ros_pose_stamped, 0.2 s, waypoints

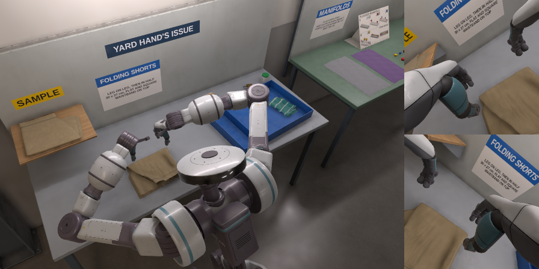R 700 -109 997, -3 0 -100, 100 6 -3, 56, tips 22 22 153, 30 97 154, 6 99 154. L 706 98 999, -4 -1 -100, -100 7 4, 56, tips 22 -22 153, 30 -97 154, 6 -99 154. Base. Camera -382 441 2328, 54 -42 -73, -59 -81 2
right_pose: {position: {x: 0.7000, y: -0.1094, z: 0.9970}, orientation: {x: -0.687, y: -0.726, z: 0.012, w: 0.010}}
right_gripper: {position: 0.0556}
right_thumb: {thumb_x: 0.0218, thumb_y: 0.0218, thumb_z: 0.1530}
right_index: {index_x: 0.0297, index_y: 0.0971, index_z: 0.1543}
right_middle: {middle_x: 0.0056, middle_y: 0.0985, middle_z: 0.1542}
left_pose: {position: {x: 0.7057, y: 0.0976, z: 0.9994}, orientation: {x: 0.681, y: -0.732, z: -0.012, w: 0.017}}
left_gripper: {position: 0.0559}
left_thumb: {thumb_x: 0.0218, thumb_y: -0.0218, thumb_z: 0.1527}
left_index: {index_x: 0.0297, index_y: -0.0975, index_z: 0.1540}
left_middle: {middle_x: 0.0059, middle_y: -0.0988, middle_z: 0.1542}
base: {forward: 0.0000, left: 0.0000, turn_left: 0.000}

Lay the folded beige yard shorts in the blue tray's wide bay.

right_pose: {position: {x: 0.7170, y: -0.1108, z: 0.9661}, orientation: {x: -0.687, y: -0.726, z: 0.024, w: 0.023}}
right_gripper: {position: 0.0530}
right_thumb: {thumb_x: 0.0218, thumb_y: 0.0258, thumb_z: 0.1530}
right_index: {index_x: 0.0297, index_y: 0.0931, index_z: 0.1543}
right_middle: {middle_x: 0.0056, middle_y: 0.0955, middle_z: 0.1542}
left_pose: {position: {x: 0.7243, y: 0.0884, z: 0.9675}, orientation: {x: 0.680, y: -0.732, z: -0.025, w: 0.030}}
left_gripper: {position: 0.0521}
left_thumb: {thumb_x: 0.0218, thumb_y: -0.0268, thumb_z: 0.1527}
left_index: {index_x: 0.0297, index_y: -0.0925, index_z: 0.1540}
left_middle: {middle_x: 0.0059, middle_y: -0.0958, middle_z: 0.1542}
base: {forward: 0.0000, left: -0.0002, turn_left: 0.000}
